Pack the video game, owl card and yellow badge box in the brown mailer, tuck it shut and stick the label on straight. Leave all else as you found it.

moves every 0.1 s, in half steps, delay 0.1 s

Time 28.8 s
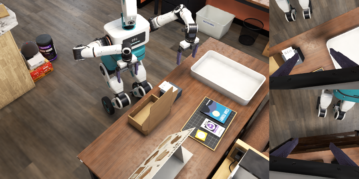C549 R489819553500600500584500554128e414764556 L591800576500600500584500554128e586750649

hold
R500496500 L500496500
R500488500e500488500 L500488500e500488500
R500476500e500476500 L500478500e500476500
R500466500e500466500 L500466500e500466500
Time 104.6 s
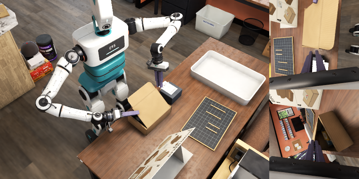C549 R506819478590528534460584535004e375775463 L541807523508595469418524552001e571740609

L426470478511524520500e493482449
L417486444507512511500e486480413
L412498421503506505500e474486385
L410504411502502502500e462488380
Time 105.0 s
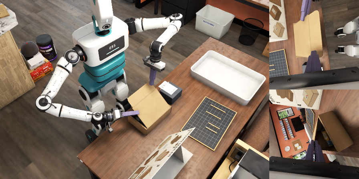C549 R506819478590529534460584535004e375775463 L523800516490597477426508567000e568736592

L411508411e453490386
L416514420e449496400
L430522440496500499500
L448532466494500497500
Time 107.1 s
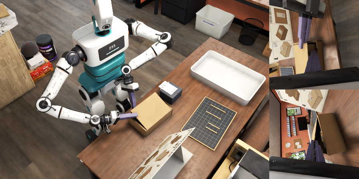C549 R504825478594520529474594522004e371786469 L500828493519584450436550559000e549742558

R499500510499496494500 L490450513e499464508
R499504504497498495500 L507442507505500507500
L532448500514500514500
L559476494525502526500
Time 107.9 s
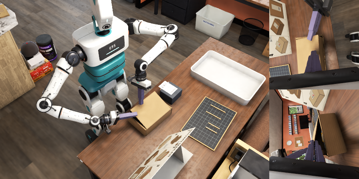C549 R504825480594517531476595520004e371787470 L512818494499595468429522567000e559738572

R500502502500500500534 L504516503502500502500
L500510502
hold
hold
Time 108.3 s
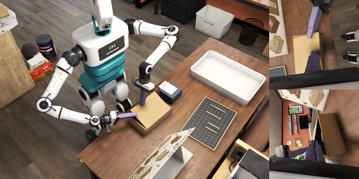C549 R504825480594517530476595520004e371788470 L513821495495595471429517568000e561741573

hold
hold
hold
R496498497
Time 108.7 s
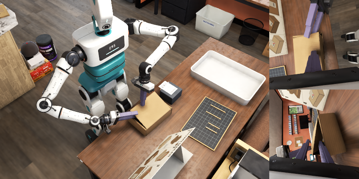C549 R504825480594517531476595520038e371787470 L513822495495595471429517568000e561741573

R488496496
R475494492
R465494489
R461494487 L500502500
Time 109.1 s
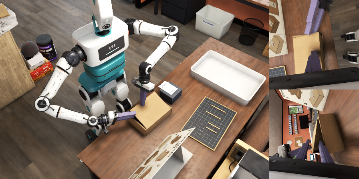C549 R500824479594517530476595520038e369786471 L513822495495595471429517568000e561741573

R463492487
R471496490
R483498494
R492500497
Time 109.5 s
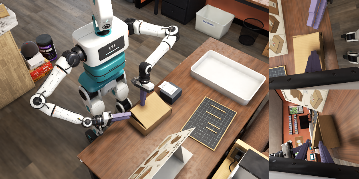C549 R492823476594517530476595520038e363781473 L513822495495596471429517568000e561741573

hold
R500500500
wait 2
L500508502500504500500
L497516504500506500500
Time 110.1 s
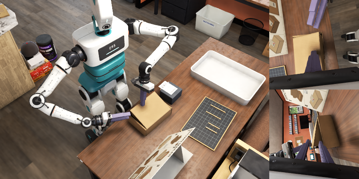C549 R492823476594517531476595520038e362781473 L513822495495596471429517568000e561741573

L495526505500506500500
L495534505500506500500
L495536505
L497534504
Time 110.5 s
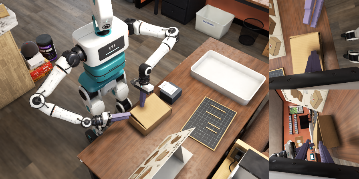C549 R492823476594517531476595520038e363781473 L512827496494595471432517571000e561744573

L497530504
L498524502
L500516502
L500508500
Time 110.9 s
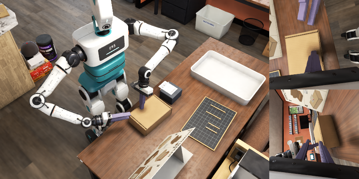C549 R492823476594517531476595520038e363781473 L512833496494595471432518571000e561748572

L500504500
L500502500500500500540
L500494500500500500540
L500482502500500500540
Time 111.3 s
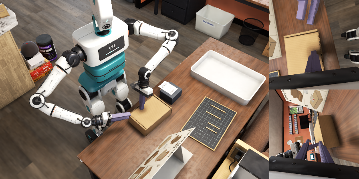C549 R492823476594517531476595520038e363781473 L512834496494595471432517571000e561748572

R494498497498500500500 L501470506501494506540
R490496497496498501462 L504466515500486512540
R493492495493494507500 L510470528501476522540
R499488494486490514500 L513476538502468531529
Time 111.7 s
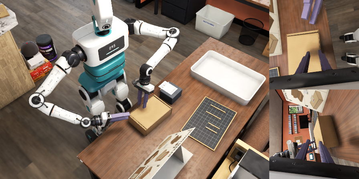C549 R491822475593519532474595517037e362778472 L512827500488595470424510564053e565746579

R509484493477486523500 L516486547501460538500e536514590
R519482493470482528500 L517494551500454542500
R527480492465480531500 L517498551502454543500
R532480490463480535500 L517496549502456543500
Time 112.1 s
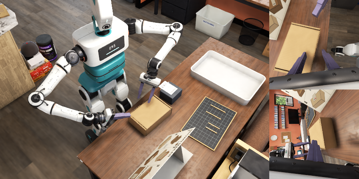C549 R494819474584540536458591497000e365772467 L516825509473590465409488539063e570749594

R534478487461478537500 L519496551502454543500
R534476485459478537500 L521496553502452545500
R536474485459478537500e600458462 L521496551502452545500
R535474483459478537500 L521496551500452544500
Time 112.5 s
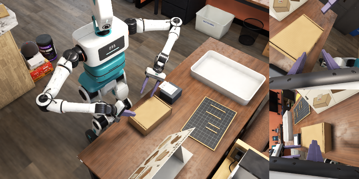C549 R502813471560574531438567459000e387763456 L521824522458577452412453502063e571757624

R531476484463480533500 L521496551500452544500
R524478487470484528500 L523494552502452547500
R518484490477488521500 L525494550502454547500
R511490495486492512500 L527494550502454545500
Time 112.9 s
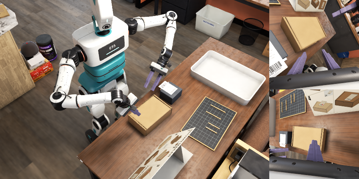C549 R507809468541589519433543440000e403756453 L525823532454564438434429476063e566759643

R504496499493496505500 L527496550502452545500
R500498498 L527496550502452545500
L529496553502452545500
L529496553502452545500
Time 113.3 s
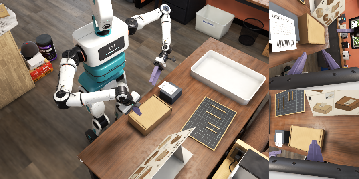C549 R508808468536592516433537436000e409753453 L531822543461550423473413458063e555756661

L529496551500452544500
Re500500498 L531496551500452544500e438490554
L530496547500458540500e438496550
L525496540501464536500
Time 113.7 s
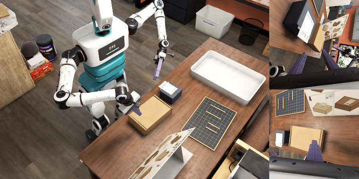C549 R508808468537592516433538436000e409753453 L538821554477540411519412456063e543751673

L518498531500472526500
L511500520500482516500
L505500509501492508500
L502500502
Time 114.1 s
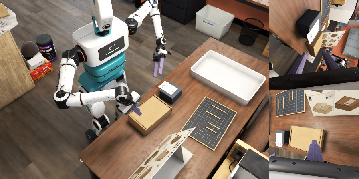C549 R508808468537592516433538436000e409753453 L542821560487537408542418461063e533751679

hold
hold
L505510497
L509520493
L514532486
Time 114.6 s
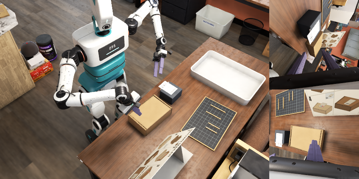C549 R508808468537592516433538436000e409753453 L542822560487537408542418461063e535752679

L521538481500498500500
L525530477e540516471
L528518476e541506469
L526510475e538500471
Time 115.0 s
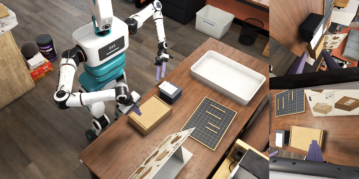C549 R508808468537592516433538436000e409753453 L546828556487537408543418462063e541755674

L523504479e527500478
L516500486e518498484
L509500491
L505500497
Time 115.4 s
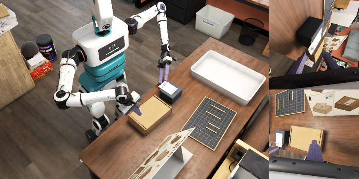C549 R508808468537592516433538436000e409753453 L551829552487537408543418461063e547755669

L502500498
L500500500500500500493
L500500500
hold
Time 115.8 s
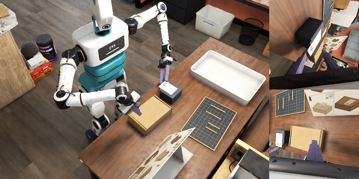C549 R508808468537592516433538436000e409753453 L552829551487537408542418461063e548755669

L500500500500500500493
hold
L500500500500500500493
hold
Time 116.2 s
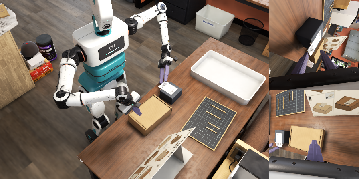C549 R508808468537592516433538436000e409753453 L552829551487537408542418461049e548755669

L500500500500500500493
hold
L500500500500500500493
hold
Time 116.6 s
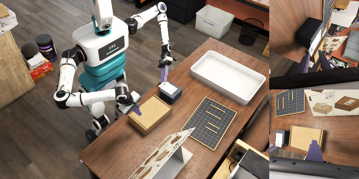C549 R508808468537592516433538436000e409753453 L552829551487537408542418461035e548755669

L500500500500500500493
hold
L500500500500500500493
hold
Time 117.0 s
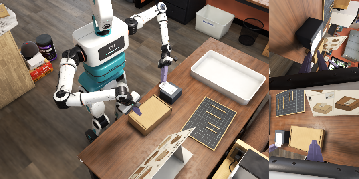C549 R508808468537592516433538436000e409753453 L552829551487537408542418461021e548755669

L500500500500500500494
hold
L500500500500500500497
hold
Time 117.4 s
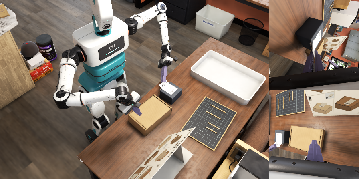C549 R508808468537592516433538436000e409753453 L552829551487537408542418461006e548755669

hold
hold
hold
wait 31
Le504496499
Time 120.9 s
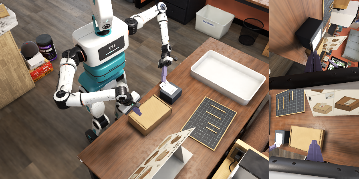C549 R508808468537592516433538436000e409753453 L552829551487537408542418462000e548755669

hold
hold
hold
hold
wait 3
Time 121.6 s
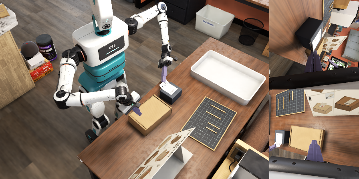C549 R508808468537592516433538436000e408752453 L552829551487537408542418462000e548755668

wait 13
L500496502
L500490502
L498478502e544416448
L495466503e554386429
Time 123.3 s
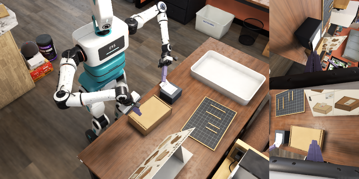C549 R508808468537592516433538436000e408752453 L552828551488537408542418461000e548754669

L486440500e549364426
L473418490e543350423
R500502500 L454406469
L439402445500512500500
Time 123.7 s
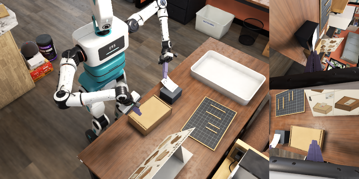C549 R508808468537592516433538436000e409753453 L554822556492537407544418463000e547745668

L422418408
L417442387500514502500
L445472416
L480492457
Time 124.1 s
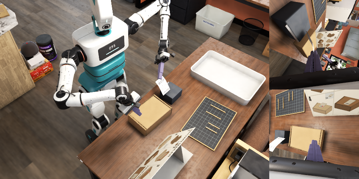C549 R508808468537592516433538436000e409753453 L542809539485537408542418460000e553737661

L492498473
R500500500 L490500472500502500500
L492500473
L499502476500498500500
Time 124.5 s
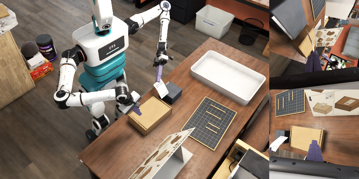C549 R508808468537592516433538436000e409753453 L539809533484537408541418460000e555749661

L495500475
L486498472500502500500
L481498461500504500500
L473500430500506500500
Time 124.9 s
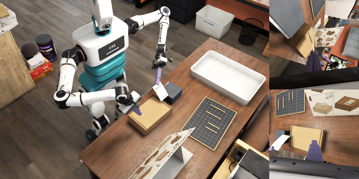C549 R508808468537592516433538436000e409753453 L537809527485537408541418460000e555760660

L464502400
L456500385500502500500
L457498387500502500500
L464498400500502500500
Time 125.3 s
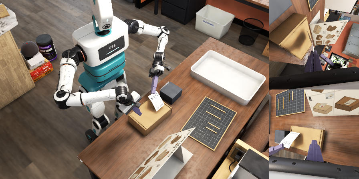C549 R508808468537592516433538436000e409753453 L528809505481537409540418459000e555791644

L471500419500502500500
L479500445
L488500468500500500500
L496500485
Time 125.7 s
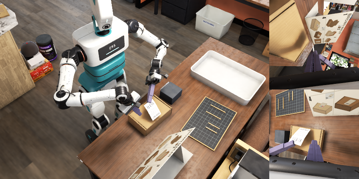C549 R508808468537592516433538436000e409752453 L522809489480537409539418458000e552804622

hold
hold
hold
hold
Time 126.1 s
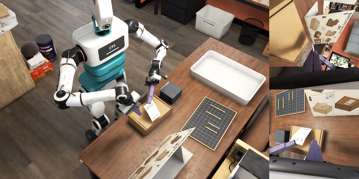C549 R508808468537592516433538436000e409753453 L522809488480537409539418458000e552805620

L502508502
L501518504500498498500
L499528510502496498500
L490532515
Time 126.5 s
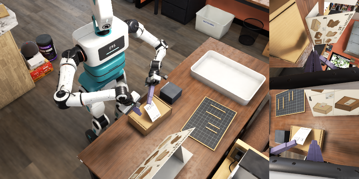C549 R508808468537592516433538436000e409753453 L522812489481537409539418458000e551805621

L483534522
R502502502 L478536525
R511510508497500504500 L479536523
R524522515495500505500 L481536520
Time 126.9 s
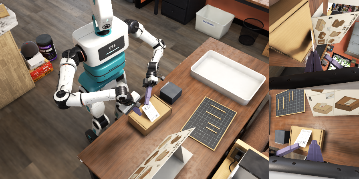C549 R508808468536592515433537436000e409753453 L518819494482538409539418458000e548808626

R544536528491500509500 L486534516
R557548538488502512500 L488532514
R565552543486502514500 L492528511
R563554541486500512500 L495524507
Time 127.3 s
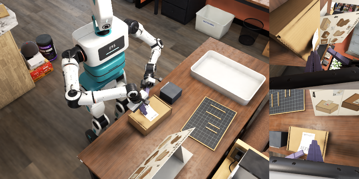C549 R519817475529595509430527434000e422753455 L515826497482538409539418458000e544810631

R550556533489500509500 L495516503
R535556523493502507500 L495510503
R518550513495502503500
R507540505498500500500
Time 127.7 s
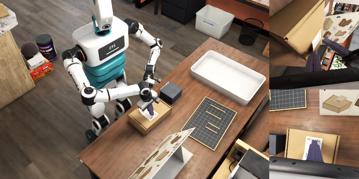C549 R529829482521598502428517433000e440756462 L514829498482538409539418458000e542811632

R500524500
R500512500
hold
hold
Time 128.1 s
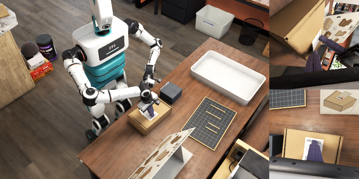C549 R529833482522598502428517433000e442759463 L514829498482538409539418458000e542811632

hold
L500500500500500500514
hold
hold
hold
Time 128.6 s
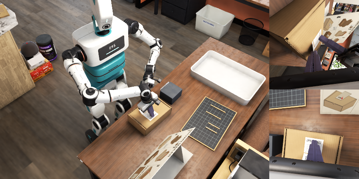C549 R529833482522598502428517433000e442759463 L514830498482537409539418458007e542811633

hold
hold
L504500503
L511500508
L522498517
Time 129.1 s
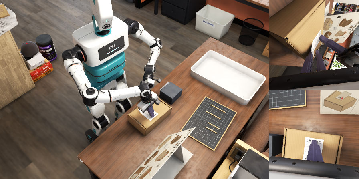C549 R529833482522598502428517433000e442759463 L515830498482538409539418458015e542811633

L532498529
L541498538
L545496543
R498500500 L547486543
